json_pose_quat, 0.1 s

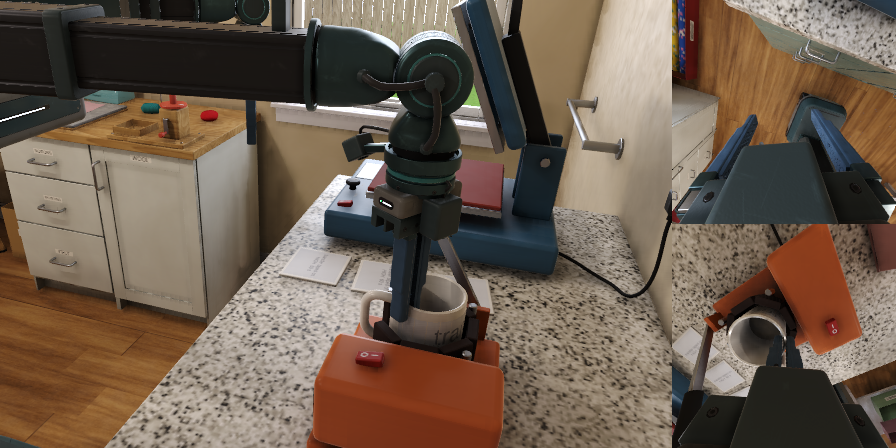R 799 -31 132, 0 0 -100, -58 -82 0, 5. L 394 470 132, 0 0 -100, 41 -91 0, 80. Camera 851 -502 454, -24 86 -44, 96 29 4
{"right": {"position": [0.799, -0.031, 0.132], "rotation": [0.001, -0.953, 0.303, -0.001], "gripper": 0.005}, "left": {"position": [0.394, 0.470, 0.132], "rotation": [0.001, -0.978, -0.208, 0.002], "gripper": 0.080}}

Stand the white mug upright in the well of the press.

{"right": {"position": [0.799, -0.031, 0.123], "rotation": [0.003, -0.953, 0.303, -0.001], "gripper": 0.000}, "left": {"position": [0.393, 0.470, 0.123]}}
